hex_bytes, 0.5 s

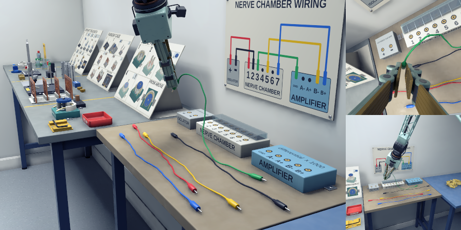R -8 211 1164, 21 89 40, -1 41 -91, 10. Camera 405, 0 27 96, 100 1 0

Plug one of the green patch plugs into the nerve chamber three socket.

AE88EE99F6FFA2040BFFF
